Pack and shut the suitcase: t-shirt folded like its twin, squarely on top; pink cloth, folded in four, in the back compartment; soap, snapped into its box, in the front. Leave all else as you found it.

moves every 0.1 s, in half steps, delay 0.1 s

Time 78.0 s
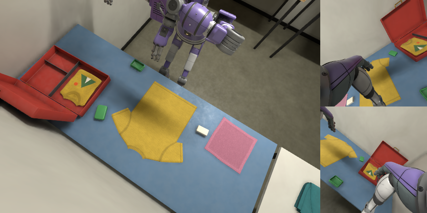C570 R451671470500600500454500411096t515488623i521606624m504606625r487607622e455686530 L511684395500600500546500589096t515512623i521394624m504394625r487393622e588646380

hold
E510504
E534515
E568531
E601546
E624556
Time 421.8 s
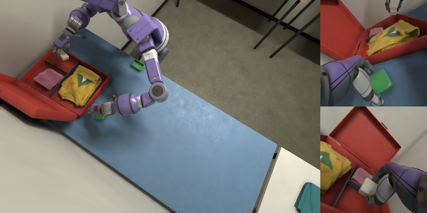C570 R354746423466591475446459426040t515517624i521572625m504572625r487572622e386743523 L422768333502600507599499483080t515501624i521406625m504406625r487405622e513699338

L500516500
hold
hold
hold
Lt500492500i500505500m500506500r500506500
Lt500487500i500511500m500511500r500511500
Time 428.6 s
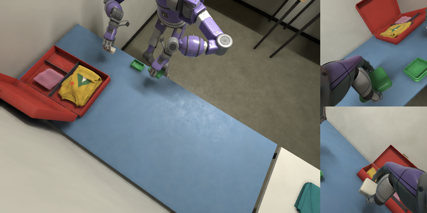C570 R431746440478591464477459412040t515517625i521572625m504572625r487572621e424743545 L510745399495600505567500574061t515490624i520415625m504415625r488415622e605694416

hold
hold
hold
E501502
E512514
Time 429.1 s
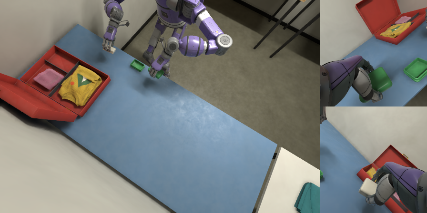C570 R431746441478591464477459412040t515517625i521572625m504572625r487572621e424743545 L510745400495600505567500574061t515490624i520415625m504415625r488415622e605694416

E528533
E538545
E533539
Rt501519497m500495499
hold
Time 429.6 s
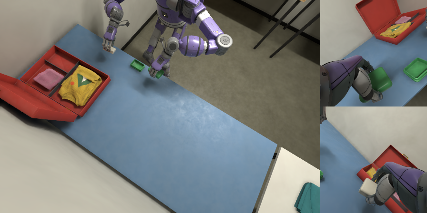C570 R431746441478591464477459412040t515517625i521572625m504572625r487572621e424743545 L510745400495600505567500574061t515490624i520415625m504415625r488415622e605694416

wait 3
Li500510500m501506499r499502500
hold
R506500499502502499500
R517498497502502496500
R528498492506504494500
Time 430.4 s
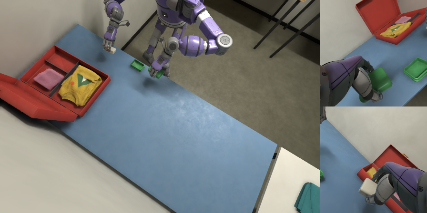C570 R432746440478591465476460412040t516517625i521572625m504572625r487572621e424743544 L510745400495600505567500574061t515490624i521415626m504415625r487415622e605694416

R537500492510508489500
R547500488513510487500
R555502486514512485500
R557502482515514482500
R554504481515514482500
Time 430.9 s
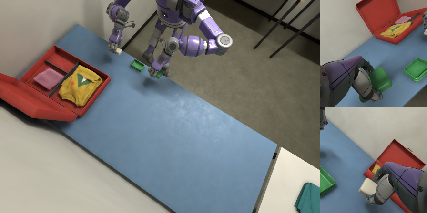C570 R443746438486596475465471411040t516517625i521572625m504572625r487572621e428749529 L510745400495600505567500574061t515490624i521415626m504415625r487415622e605694416

R554506481517512482500
R554506481516512484500
R551506481516512484500
R549508480514510485500
R548508478512510488500
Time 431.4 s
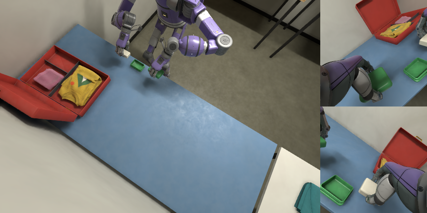C570 R457748434499599489452490413040t516517625i521572625m504572625r487572621e438753509 L510745400495600505567500574061t515490624i521415626m504415625r487415622e605694416

R548512478510508489500e524496455
R548512478508506490500e510488462
R545516478506506494500e501484467
R542522477502504496500e509492476 Lt499482498m500506499r501503500
R542530477t499519496e510498485
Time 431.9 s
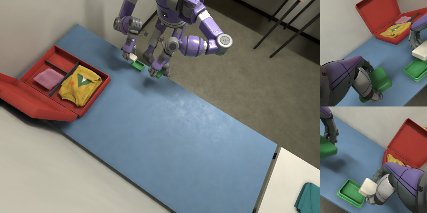C570 R469752428506600496446500416040t516517625i521572625m504572625r487572621e444751498 L510745400495600505567500574061t515490624i521415626m504415625r487415622e605694416

R539536479e502496492
R531534481e500496496
R521530488500498500500
R515522491
R510512494
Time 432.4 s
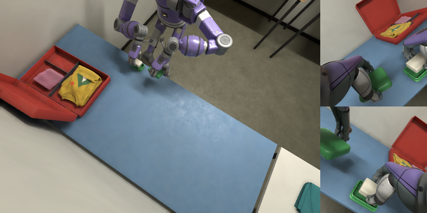C570 R477760424506600497446501416040t515517625i521572625m504572625r487572621e445750495 L510745400495600505567500574061t515490624i521415626m504415625r487415622e605694416

hold
R500500500
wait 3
R500500500
R500504500
R500508500
R500510500
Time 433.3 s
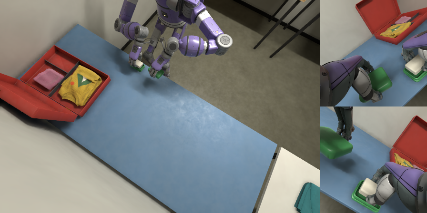C570 R478761423506600497447501416040t515517625i521572625m504572625r487572621e446751496 L510745400495600505567500574061t515490624i521415626m504415625r487415622e605694416

R500512500
R500512500498502501500 Lt501482498
R500512500
R500510500
R499510498
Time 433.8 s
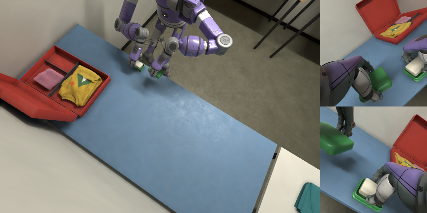C570 R478764423506600496446500416040t515517625i521572625m504572625r487572621e446752497 L510745400495600505567500574061t515490624i521415626m504415625r487415622e605694416

hold
hold
R500500500t501519496
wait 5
Rt500510498i500494499m500497499r500499500
Rt500501500i500499500m500499500r500499500
Rt500499500i500501500m500501500r500501500
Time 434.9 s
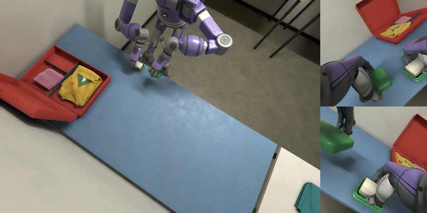C570 R478765423506600496446500416041t515516624i521572625m504572625r487572621e446752498 L510745400495600505567500574061t515490624i521415626m504415625r487415622e605694416

Rt500499500i500502500m500502500r500502500
Rt500499500i500503500m500503500r500503500
Rt500498500i500503500m500504500r500504500
Rt500494500i500508500m500510500r500509500
Rt500496500
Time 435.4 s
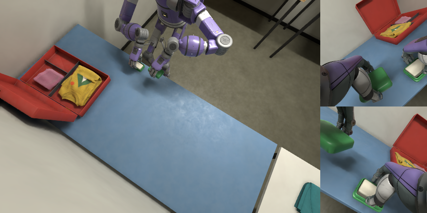C570 R478765423506600496446500416047t516513625i521576625m504575625r487576622e446752498 L510745400495600505567500574061t515490624i521415626m504415625r487415622e605694416

Rt500498500m500505500
Rt500501500
hold
R500498500
hold
R500498500
hold
R500498500
hold
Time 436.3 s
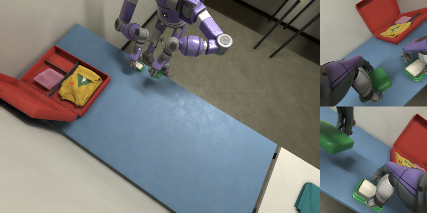C570 R478765423506600496446500416056t515511625i521582625m504582625r487582621e446752498 L510745400495600505567500574061t515490624i521415626m504415625r487415622e605694416

R500496500
R500492500
R500484500
R500476500e494490487
R500468500e484478477
